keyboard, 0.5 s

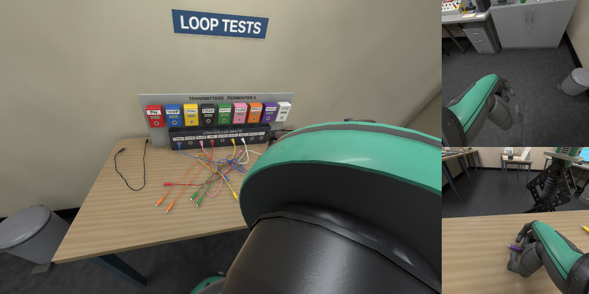R 349 538 431, 50 85 -15, -28 -1 -96, 12, tips 17 28 106, 18 66 107, 6 44 75, -10 40 66, -21 39 60. L -565 383 -174, -13 89 44, 79 -18 59, 9, tips 17 -30 107, 18 -65 107, 7 -43 74, -10 -40 66, -21 -39 59. Base. Head -52 37. Camera 557, 4 64 77, 100 -6 0

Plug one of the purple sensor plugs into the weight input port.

R> a1 f14 s8 i1 q1 x3 thumb 0 2 0 index 0 -1 1 middle 0 0 1 little 0 -1 0
